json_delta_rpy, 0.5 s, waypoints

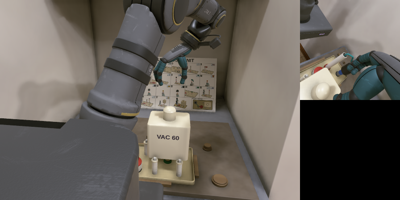R 409 -103 328, 2 1 -100, -25 97 0, 53, tips 12 6 104, 18 72 105, 4 72 105. Base. Camera -224 -122 541, 91 12 -40, 13 -99 0

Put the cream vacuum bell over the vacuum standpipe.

{"arm": {"position": {"x": -0.2, "y": 0.3, "z": 2.8}, "rotation": {"roll": 0.1, "pitch": 0.1, "yaw": 0.0}, "thumb": {"thumb_x": 0.1, "thumb_y": 0.1, "thumb_z": 0.0}, "index": {"index_x": 0.0, "index_y": -0.2, "index_z": 0.0}, "middle": {"middle_x": 0.0, "middle_y": -0.2, "middle_z": 0.0}}}
